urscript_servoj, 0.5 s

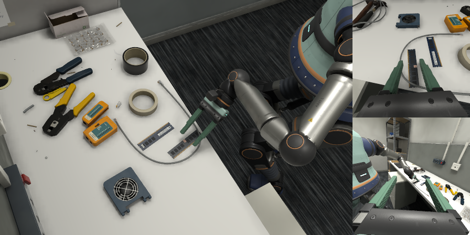R joints 46 32 -18 86 -52 90 -60, 438 -106 315, -22 97 -7, 97 23 4, 80. L joints 43 66 -70 121 -163 99 114, 415 424 42, 39 64 -66, 86 -52 1, 45. Torso joints 276. Camera 403 996 1016, 6 -54 -84, -96 -28 11
servoj([0.8063, 0.5582, -0.3167, 1.5096, -0.9120, 1.5641, -1.0494]) # right
rq_move(0) # right
servoj([0.7424, 1.1478, -1.2244, 2.1043, -2.8459, 1.7314, 1.9925]) # left
rq_move(111) # left
set_torso([0.276])

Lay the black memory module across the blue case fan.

servoj([0.8077, 0.5576, -0.3174, 1.5089, -0.9123, 1.5639, -1.0485]) # right
servoj([0.8114, 1.1358, -1.3758, 2.0245, -2.8579, 1.6477, 2.0617]) # left
